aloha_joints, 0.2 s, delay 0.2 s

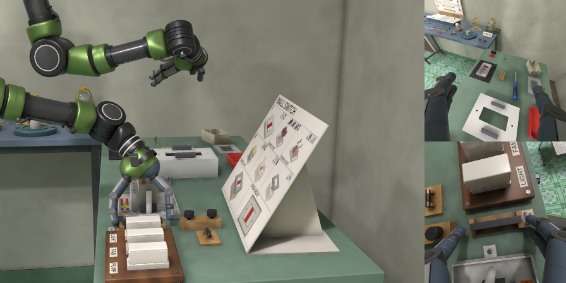R joints -39 8 67 130 49 38, 509 -37 27, 19 -42 -89, -95 -29 -7, 104, tips 0 -61 145, 12 60 146, -12 60 146. L joints 4 9 96 117 87 4, 463 439 282, -50 66 -55, 80 60 0, 126, tips 0 75 145, 12 -74 147, -12 -74 146. Torso joints 823. Base. Camera 887 -1170 468, -19 96 -22, 98 20 2
[0.061, 0.163, 1.679, 2.047, 1.510, 0.073, 1.00, 0.000, 0.075, 0.145, 0.012, -0.074, 0.147, -0.012, -0.074, 0.146, -0.678, 0.134, 1.169, 2.265, 0.850, 0.670, 0.82, 0.000, -0.061, 0.145, 0.012, 0.060, 0.146, -0.012, 0.060, 0.146, 0.823, 0.000, 0.000, 0.000]

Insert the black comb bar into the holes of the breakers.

[0.062, 0.163, 1.678, 2.047, 1.510, 0.073, 1.00, 0.000, 0.074, 0.146, 0.012, -0.074, 0.146, -0.012, -0.073, 0.147, -0.679, 0.134, 1.169, 2.265, 0.850, 0.670, 0.59, 0.000, -0.048, 0.145, 0.012, 0.038, 0.146, -0.012, 0.060, 0.146, 0.823, 0.000, 0.000, 0.000]
